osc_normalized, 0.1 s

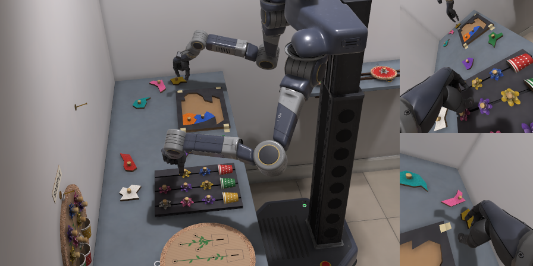R 454 -500 854, -1 0 -100, 68 -73 -1, 22, tips 15 21 124, 15 73 126, 6 43 74, -10 40 66, -21 39 59. L 494 167 859, 0 0 -100, -12 99 0, 13, tips 15 -27 124, 15 -67 125, 6 -44 74, -10 -40 66, -21 -39 60. Base. Camera 457 1503 1992, -3 -80 -59, -99 8 -6

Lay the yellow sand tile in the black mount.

[0.022, -0.090, -0.001, 0.002, 0.003, -0.182, 0.53, 0.000, 0.000, 0.000, 0.000, 0.000, 0.000, 0.000, 0.000, 0.000, 0.000, 0.000, 0.000, 0.000, 0.000, 0.000, 0.000, 0.000, 0.000, 0.000, 0.000, 0.000, 0.74, 0.000, 0.000, 0.000, 0.000, 0.000, 0.000, 0.000, 0.000, 0.000, 0.000, 0.000, 0.000, 0.000, 0.000, 0.000, 0.000, 0.000, 0.000]
